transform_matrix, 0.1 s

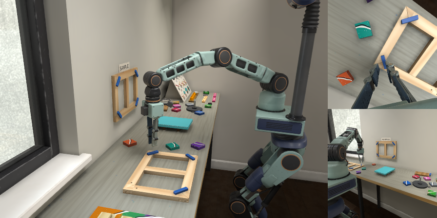R 532 456 881, 0 1 -100, -78 63 1, 23. Base. Camera 109 1504 1362, 32 -90 -28, -94 -34 1
matrix: -0.627 -0.779 -0.003 0.532 -0.779 0.627 0.010 0.456 -0.006 0.009 -1.000 0.881; gripper: 0.023
base: 0.000 0.000 0.000

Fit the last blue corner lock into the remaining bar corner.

matrix: -0.680 -0.733 -0.004 0.548 -0.733 0.680 0.002 0.415 0.001 0.004 -1.000 0.897
